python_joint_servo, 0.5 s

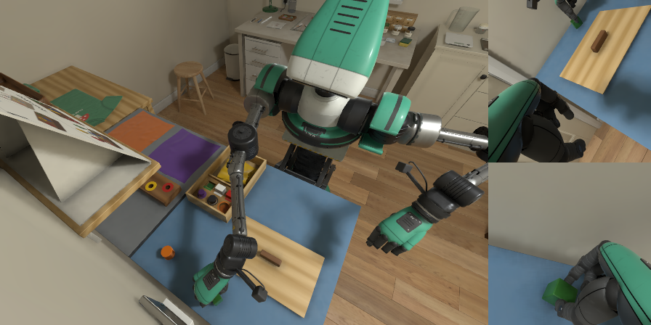R joints 102 -6 -88 29 52 -70 65, 759 -24 818, 0 -2 -100, 92 -39 1, 11, tips 15 28 124, 15 63 126, 7 44 69, -10 40 61, -21 40 55. L joints 95 103 -65 134 101 -61 2, 423 298 926, 1 -1 -100, -86 50 -1, 18, tips 15 -24 124, 15 -70 126, 7 -43 74, -10 -40 66, -22 -39 59. Torso joints 139. Base. Camera 794 120 1534, -53 -35 -77, -52 85 -3
right.servo_j([1.774, -0.112, -1.531, 0.506, 0.900, -1.229, 1.129])
right.gripper.move(0.011)
right.move_thumb(0.015, 0.028, 0.124)
right.move_index(0.015, 0.063, 0.126)
right.move_middle(0.007, 0.044, 0.069)
right.move_ring(-0.010, 0.040, 0.061)
right.move_little(-0.021, 0.040, 0.055)
left.servo_j([1.661, 1.798, -1.141, 2.332, 1.756, -1.068, 0.036])
left.gripper.move(0.018)
left.move_thumb(0.015, -0.024, 0.124)
left.move_index(0.015, -0.070, 0.126)
left.move_middle(0.007, -0.043, 0.074)
left.move_ring(-0.010, -0.040, 0.066)
left.move_little(-0.022, -0.039, 0.059)
torso.move(0.139)
base.move(0.000, 0.000, 0.000)

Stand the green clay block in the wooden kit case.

right.servo_j([1.866, -0.063, -1.527, 0.596, 0.958, -1.318, 1.117])
right.gripper.move(0.000)
right.move_thumb(0.017, 0.047, 0.119)
right.move_index(0.018, 0.045, 0.120)
right.move_middle(0.007, 0.044, 0.063)
right.move_ring(-0.010, 0.042, 0.057)
right.move_little(-0.021, 0.041, 0.051)
left.servo_j([1.662, 1.799, -1.140, 2.333, 1.757, -1.069, 0.036])
left.move_middle(0.007, -0.044, 0.074)
left.move_little(-0.021, -0.039, 0.059)
